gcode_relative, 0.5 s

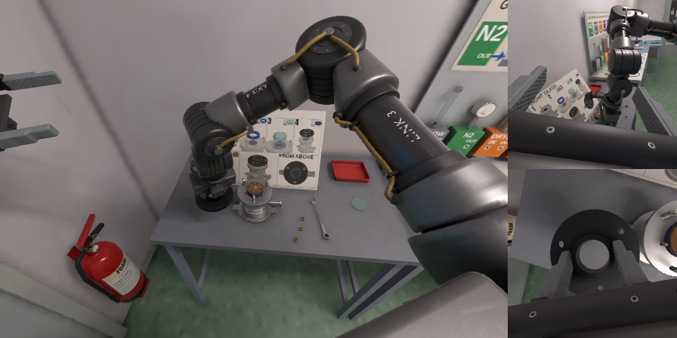R 562 -55 153, 38 3 -93, 8 -100 0, 51. L 555 182 476, 0 -100 4, -94 -1 -34, 110. Base. Camera 129 -27 635, 69 -25 -68, -34 -94 0

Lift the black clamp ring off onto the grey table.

T1 G91 G1 X-0.3 Y26.9 Z-100.1 A0.3 B-2.0 C17.5 S41.9
